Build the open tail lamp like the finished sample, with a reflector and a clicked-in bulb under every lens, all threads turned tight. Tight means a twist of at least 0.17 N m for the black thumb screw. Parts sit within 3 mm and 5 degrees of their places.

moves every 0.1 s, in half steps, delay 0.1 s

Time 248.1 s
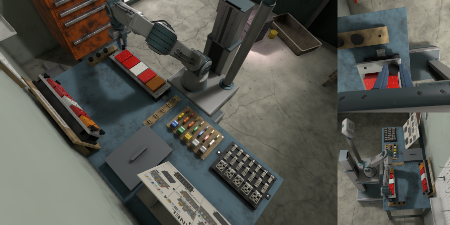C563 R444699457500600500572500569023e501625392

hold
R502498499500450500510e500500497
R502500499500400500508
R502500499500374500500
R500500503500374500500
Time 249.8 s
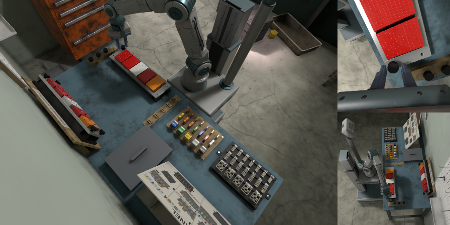C563 R444699457500600500419500442031e517608421

R500500500500374500500
R500500500500374500500
R500500500500374500500
R500500500500374500500
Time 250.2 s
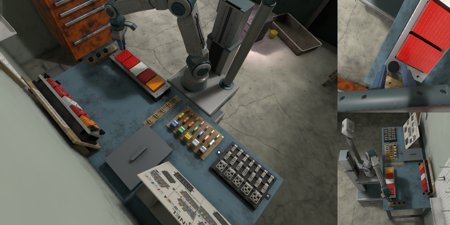C563 R444699457500600500483500401031e519607426

R500500500500374500500
R500500500499374498500
R500500500499374498500
R500500500500374500500
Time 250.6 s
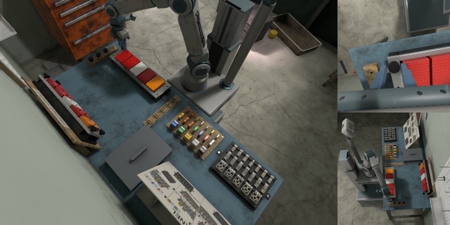C563 R444699457500600500574500432031e520606429

R500500500500376500500
R500500500500376500500
R500500500500374500500
R502500499498378501500
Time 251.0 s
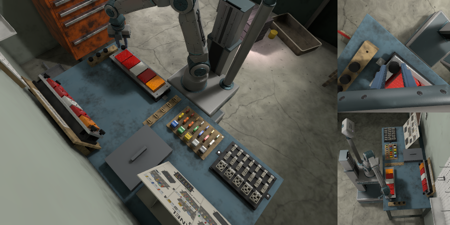C563 R444699457500600500599500514031e521606431

R500498500498402501500
R500500500500428500500
R500500500500442500500
R500500500500446500500
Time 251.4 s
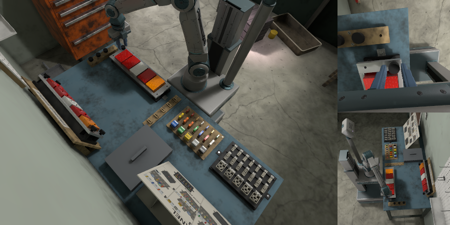C563 R444699457500600500566500575031e522606433

R500500500500456500500
R500500500500476500500
hold
hold
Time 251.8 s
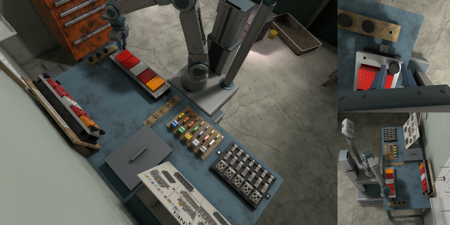C563 R444699457500600500541500591031e522606433

hold
R500500500500546500480
R500500500500594500500
R500500500500618500500
